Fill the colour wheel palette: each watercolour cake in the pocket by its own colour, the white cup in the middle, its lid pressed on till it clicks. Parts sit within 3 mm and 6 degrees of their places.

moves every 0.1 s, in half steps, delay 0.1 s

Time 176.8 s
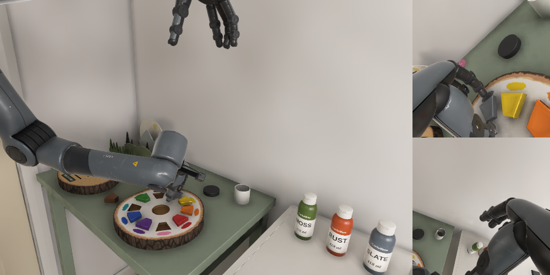C519 R495496392500600500583500555096t517487622i529606623m506607625r482607621e507477300 L478598422475596513476507403028t517485623i526425625m506456572r487460565e394557401

L503474553496472483500t500503500i501495500
L505488571494464477500t499501500i500497500r500500501e506494515
L505498577495458472500t500506500i501493500m500500501e506494515
L505500579497458472500t500501500i500498500
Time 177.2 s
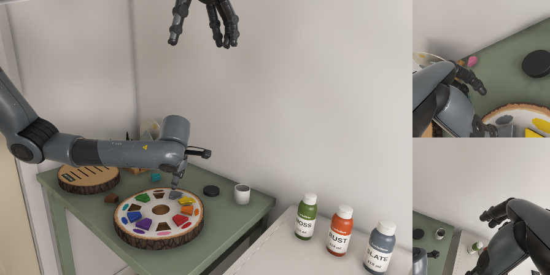C519 R494495392500600500583500555096t517487622i529606623m506607625r482607621e507477300 L480595435489599504503504400034t517488623i527420625m506457574r487460567e395556403

L507500577499458471500t500506500i501494500
L506500575503458470500t500502500i500498500
L504500575505458472500t500507500i501493500
L504500575508458473500t500502500i500498500e512486524
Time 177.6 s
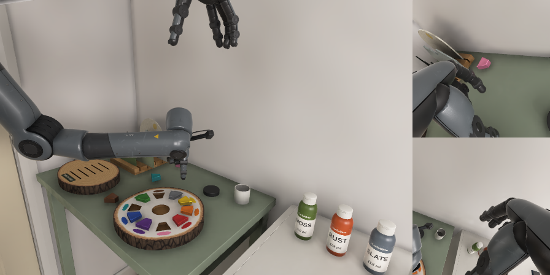C519 R495496392500600500583500555096t517487622i529606623m506607625r482607621e507477300 L482595452510599504534501406041t517493623i527414625m506457575r487460567e398555405

L506500573510458473500t500506500i501494500e510482539
L506500573512458474500t500503500i500498500e511478545
L506500573513460476500t500507500i501493500e515474544
L505500571515460476500t500503500i500497500e521474534
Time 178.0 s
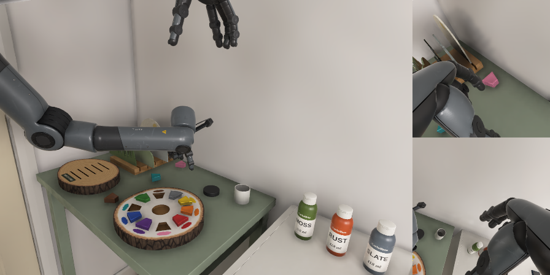C519 R494496392500600500583500555096t517487622i529606623m506607625r482607621e507477300 L484595468525595517561498421050t517499623i528409625m506457575r487460567e401550414

L506504566515460478500t500507500i501493500
L506510558514464482500t500503500i500497500
L505522544511474487500t500507500i501493500
L503530528508484492500t500509498i501491498
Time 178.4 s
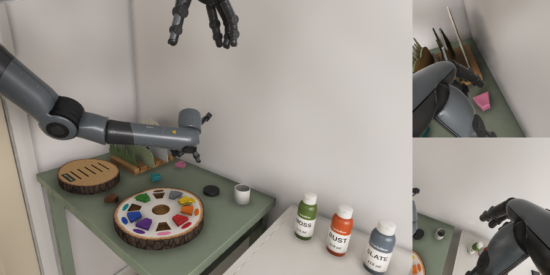C519 R495496392500600500583500555096t517487622i529606623m506607625r482607621e507477300 L485598481531589533579495439060t517506624i528401625m506457575r487460567e408545416

L499520513
L499506502
L498500500502500500500i500497499
hold
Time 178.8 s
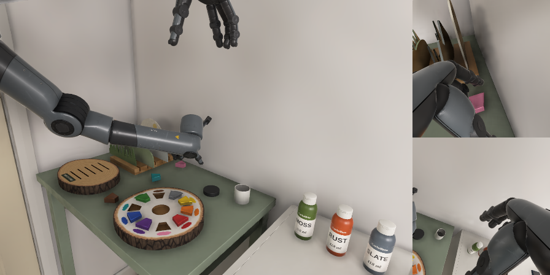C519 R494496392500600500583500555096t517487622i529606623m506607625r482607621e507477300 L485600483531588537581495442069t517513622i529398625m506457575r487460567e410544416

hold
hold
hold
L500500498
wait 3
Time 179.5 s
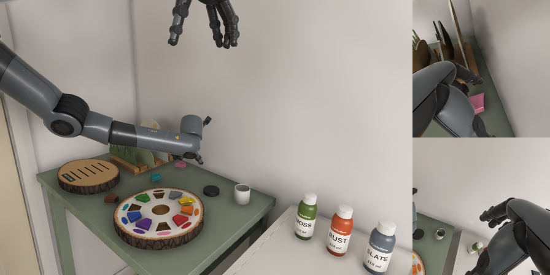C519 R495496392500600500583500555096t517487622i529606623m506607625r482607621e507477300 L485600483531588537581495442070t516513622i529397624m506457575r487460567e410544416

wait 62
L500512500
L500524498
L499528496
L500524498
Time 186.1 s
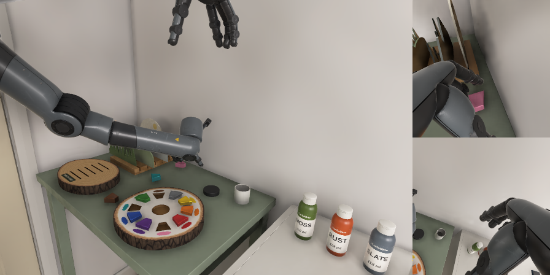C519 R494496392500600500583500555096t517487622i529606623m506607625r482607621e507477300 L485604483531588537581495442070t517513622i529397624m506457575r487460567e411544415

L498516500
L500510500
L503504495
L507500488
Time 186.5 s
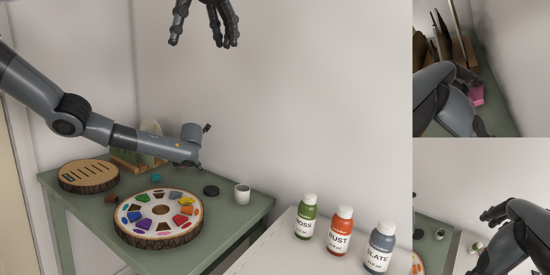C519 R494496392500600500583500555096t517487622i529606623m506607625r482607621e507477300 L485607483531588537581495442070t517513622i529397624m506457575r487460567e412543414

L513500478
L520500470
L522500466
L524500463
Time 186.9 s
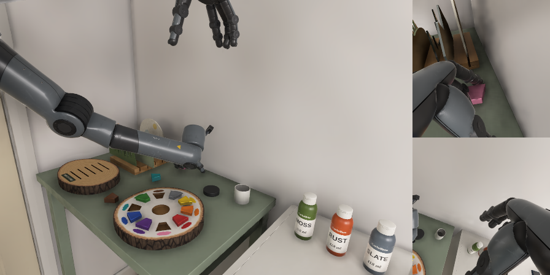C519 R494496392500600500583500555096t517487622i529606623m506607625r482607621e507477300 L489607478531588537581495442070t517513622i529396624m506457575r487460567e415542411

L524500463
L523498468
L515500478
L509498485
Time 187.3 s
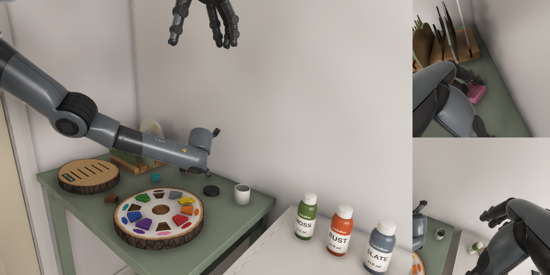C519 R495496392500600500583500555096t517487622i529606623m506607625r482607621e507477300 L493607470531588537581496442070t517513622i529396624m506457575r487460567e419541408

L503490495
L499478502t500498501i500501500
L495464505497506503500i500501500
L493456504493512506500t500492502i500501500
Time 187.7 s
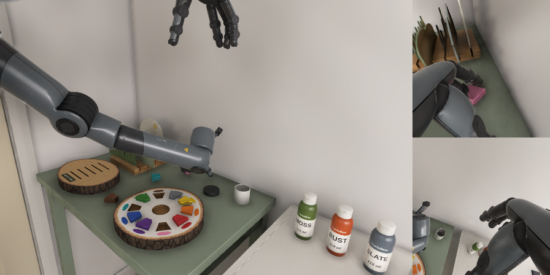C519 R495496392500600500583500555096t517487622i529606623m506607625r482607621e507477300 L494604470531588536581496441068t517513622i529399625m506457575r487460567e416542409

L487466507488524511500t500496501i500502499
L482482511483534516500t500495501i499504499e460514528
L480494511482538521500t500494500i499508499e464510529
L482498511483540523500t500491500i500504499e471506526
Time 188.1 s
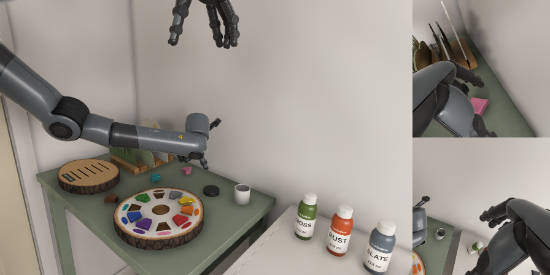C519 R495495392500600500583500555096t517487622i529606623m506607625r482607621e507477300 L491598471528593522568496427059t517506624i528405625m506457575r487460567e408546414

L482498509485540524500t500489500i500505500e475502525
L483496508488540526500t500488500i499507500e479498524
L483500508490540525500t500488500i499512500
L483500508492536525500t500498500i500503500
